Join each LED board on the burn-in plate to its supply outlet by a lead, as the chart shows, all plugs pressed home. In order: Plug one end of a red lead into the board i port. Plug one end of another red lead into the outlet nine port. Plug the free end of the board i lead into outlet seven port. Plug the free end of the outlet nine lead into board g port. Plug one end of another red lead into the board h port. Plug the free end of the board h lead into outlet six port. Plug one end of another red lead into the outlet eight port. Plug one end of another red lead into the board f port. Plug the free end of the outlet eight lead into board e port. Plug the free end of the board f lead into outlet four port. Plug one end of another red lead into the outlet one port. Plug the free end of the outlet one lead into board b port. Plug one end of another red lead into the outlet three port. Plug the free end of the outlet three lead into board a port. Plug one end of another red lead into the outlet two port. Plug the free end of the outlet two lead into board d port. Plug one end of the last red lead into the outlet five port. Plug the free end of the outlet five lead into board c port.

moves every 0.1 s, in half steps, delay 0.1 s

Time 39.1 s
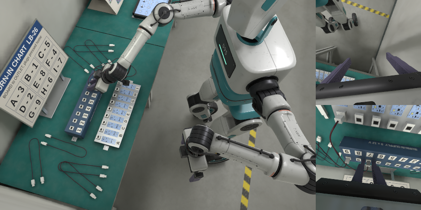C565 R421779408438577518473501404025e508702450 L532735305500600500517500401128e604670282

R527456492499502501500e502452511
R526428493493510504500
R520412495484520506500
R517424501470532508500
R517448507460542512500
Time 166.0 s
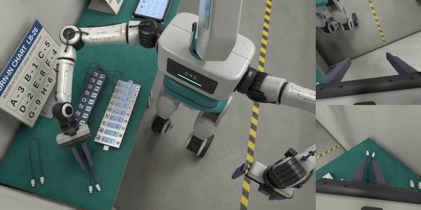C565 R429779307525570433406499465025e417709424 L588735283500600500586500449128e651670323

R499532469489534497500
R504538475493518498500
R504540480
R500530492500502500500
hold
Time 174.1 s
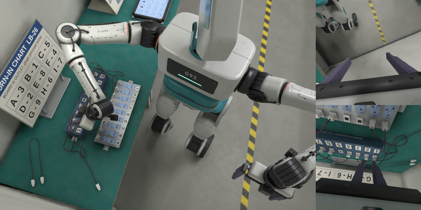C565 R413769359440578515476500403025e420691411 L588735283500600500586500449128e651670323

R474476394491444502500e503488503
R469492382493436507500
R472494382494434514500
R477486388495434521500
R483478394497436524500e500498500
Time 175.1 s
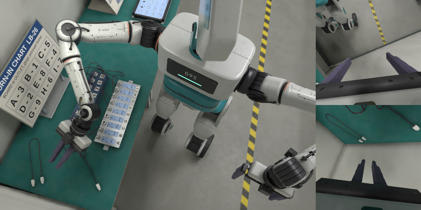C565 R404751303443557440578514439025e421687411 L588735283500600500586500449128e651670323

R506464438502448544500
R514466444505450547500
R518468449506452548500e497512503
R519470456505454550500
R520474463505456550500
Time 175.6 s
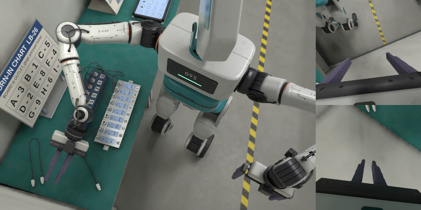C565 R407741287458538418583553482025e421690411 L588735283500600500586500449128e651670323

R527478467504456553500
R530482470504458553500
R531490478504460553500
R532492482506460554500
R532498487506460554500
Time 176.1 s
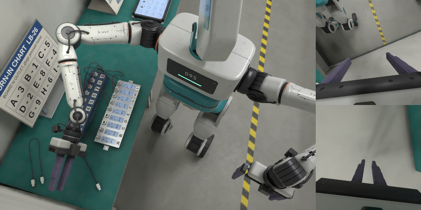C565 R415736279478526406547587513025e420691411 L588735283500600500586500449128e651670323

R532502490504462555500
R531508496504462555500
R531512499504462555500
R530520503504462555500
R531524507504462555500
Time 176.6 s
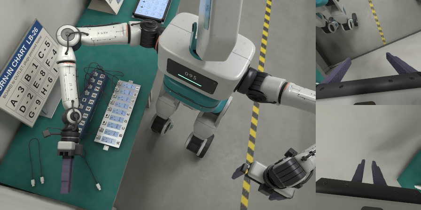C565 R424738277501525403488596525025e419696413 L588735283500600500586500449128e651670323

R528530513504462555500
R525534515504462555500
R522540521504462555500e498562515 Le500498500
R520544525503462554500
R515550529504460553500
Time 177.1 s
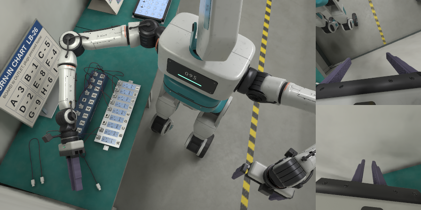C565 R431748281520535408433573514025e418709416 L588735283500600500586500449128e651670323

R513552532506460554500
R509556537506458554500
R505560541506456551500
R499564547507456550500
R495570551509456549500
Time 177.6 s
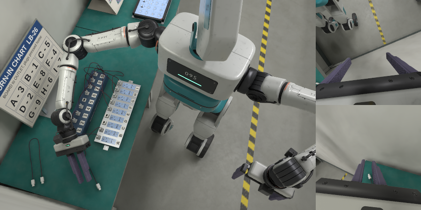C565 R433762290531551420407535486025e418717419 L588735283500600500586500449128e651670323

R490582549510454547500
R491592543511458542500
R499586523507472526500
R506568503505488512500e507516478
R504538496e504506483
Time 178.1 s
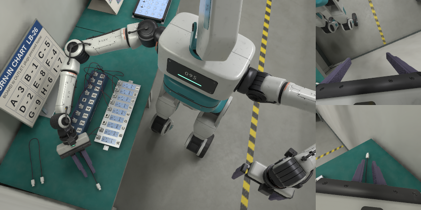C565 R432784302535569437412501452025e419721417 L587735283500600500586500449128e651670323

R502510496
R500500500500500500500
hold
hold
R508500485
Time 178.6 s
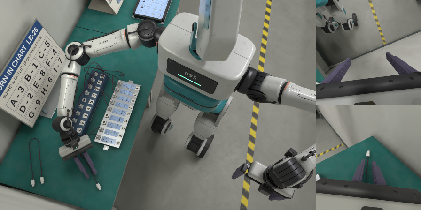C565 R433789301535571439413500451025e420722415 L588735283500600500586500449128e651670323

R519500470499498501500
R526502460499496501500
R526504460
R523508466500498500500
R515516475
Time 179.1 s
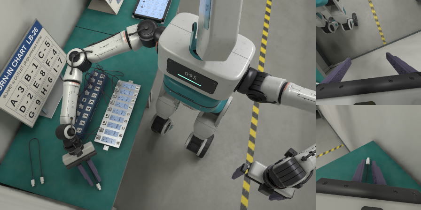C565 R438790293536571439414500449025e422724407 L588735283500600500586500449128e651670323

R508518485
R503516494
R500512500
R501510501
R500506500
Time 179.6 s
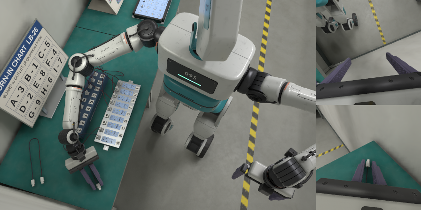C565 R440794290536571439414500449025e424726403 L588735283500600500586500449128e651670323

hold
hold
R500502500500500500475
hold
hold
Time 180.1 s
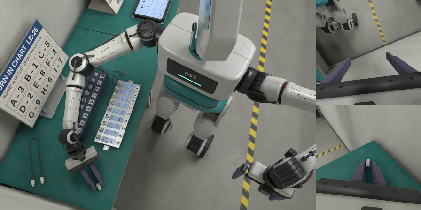C565 R440795290536571439414500449025e424727403 L588735283500600500586500449128e651670323

hold
hold
hold
R499474501
R499442501503500503500
R502414511515498511500
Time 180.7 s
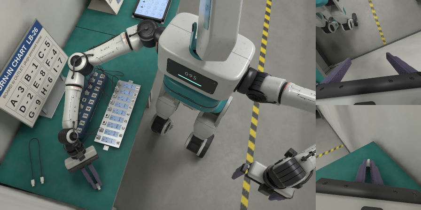C565 R440793290536571439414500449014e424726403 L587735283500600500586500449128e651670323

R503404530527498521500
R500416562538498530500
R497438592544498533500e495408510
R496462609544498533500e500422508
R497478616546496534500
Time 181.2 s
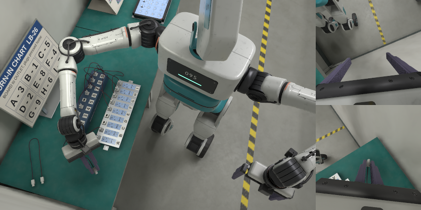C565 R440769306516592463415494447014e421703404 L588735283500600500586500449128e651669323

R497484622548496532500
R497482622548496532500
R498484620548496532500
R498484620549496531500
R498484620551496530500
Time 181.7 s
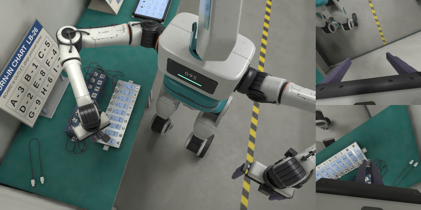C565 R438765335489599500419491442014e422690406 L588735283500600500586500449128e651670323

R500488619550498528500e514476477
R504502618550498528500e516482470
R508520611550498528500e522482456
R516556577544498525500e529508428
R521582541536498519500
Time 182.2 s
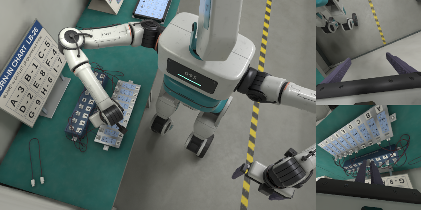C565 R439766369460580545423497437014e426684399 L588735283500600500586500449128e651670323

R522582515522500510500
R517562501
R508532500
R503510500
hold
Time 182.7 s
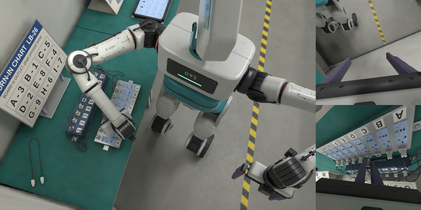C565 R443782372455570555423500436014e432695384 L588735283500600500586500449128e651670323

hold
R501504499
R501510499
R501512501
R500512500
R500512500
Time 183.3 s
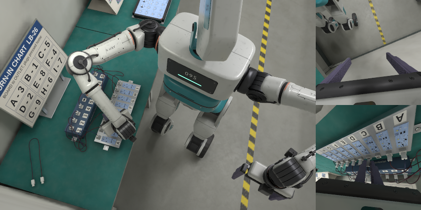C565 R443784372455571555423501436014e432696383 L588735283500600500586500449128e651670323

R501514499
hold
hold
R500512500
hold
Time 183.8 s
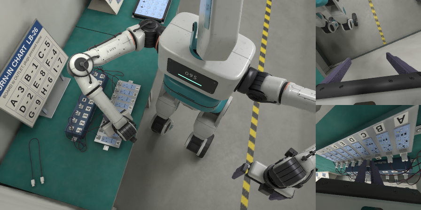C565 R443785372454569556423500436014e433697382 L588735283500600500586500449128e651670323

hold
R501514501
hold
R501514504
R501514501
R500510497
R499508496
R500508494
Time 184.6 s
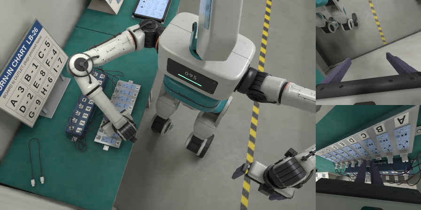C565 R443785372455570555423500436014e432697382 L588735283500600500586500449128e651670323

R499508496
R497508497
R497508500
R501508499
R503508497
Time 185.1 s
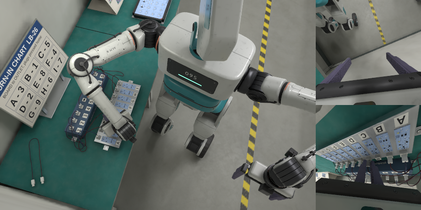C565 R443786372455570556423501436014e432697383 L588735283500600500586500449128e651670323

hold
R501508499
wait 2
R501514499
R501518499
R500522500
R500524500
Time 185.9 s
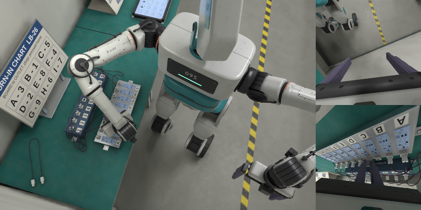C565 R443786372454569556423500437015e433698382 L588735283500600500586500449128e651670323

R500516500
hold
hold
R501506499
R501498499497498497511
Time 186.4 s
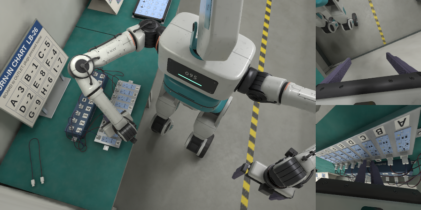C565 R443787372454569556423500436014e433699382 L588735283500600500586500449128e651670323

hold
R501496499499500499500
hold
R501496499
R511482488
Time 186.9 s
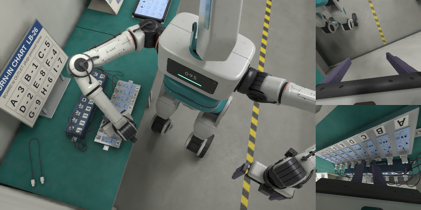C565 R443786372455571555423500436025e432698383 L588735283500600500586500449128e651670323

R520458474
R520424474496502501500
R511400479487502501500e506420519
R483402475472504501500e495400551
R455420462456508502500e477420582
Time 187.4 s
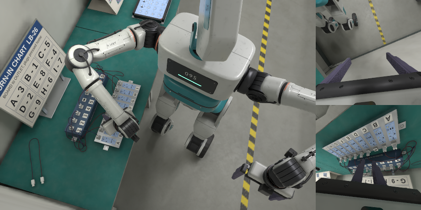C565 R447768366455575549423495437025e434687383 L588735283500600500586500449128e651670323

R429458445448512499500
R413492430446514497500
R408510424445514496500e459528577
R408514424444514494500
R406516426445516490500
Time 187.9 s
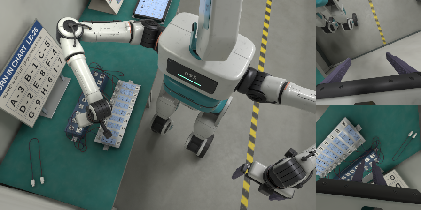C565 R426761349461592512415470457025e425680406 L588735283500600500586500449128e651670323

R406518423447516489500
R406518423447514486500
R408518424446514482500
R408518424447514477500
R408520424449514476500e493538517
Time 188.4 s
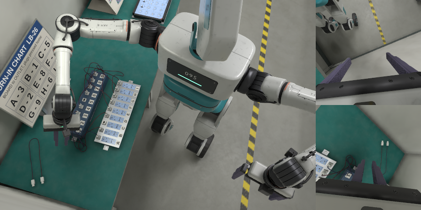C565 R402765330473593474407468484025e418691422 L588735283500600500586500449128e651670323

R410528425449514473500
R419542428452512471500
R437566439456510472500
R457586452462508475500
R476584470475506485500
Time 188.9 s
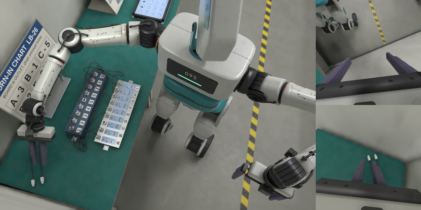C565 R379777309492576435400495506025e417706419 L587735283500600500586500449128e651670323

R492566483489504494500
R502538490
hold
hold
hold
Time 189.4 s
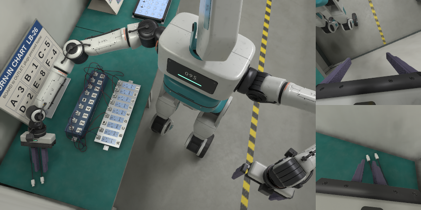C565 R377788306494571429400500509025e419718414 L588735283500600500586500449128e651670323

R501502489500500500503
R500504476
R500508467
R500510465
R499514469
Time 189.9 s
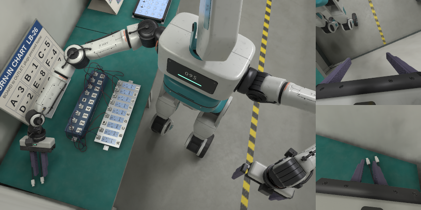C565 R377789300494571429400500508028e421720409 L588735283500600500586500449128e651670323

R498518480
R498516491
R499514499
R500514500
R500512500
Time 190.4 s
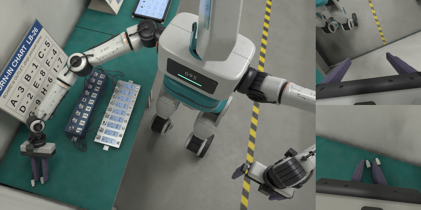C565 R377793297494571430400500508028e424723402 L588735283500600500586500449128e651670323

hold
hold
R500504500501500501472
hold
hold
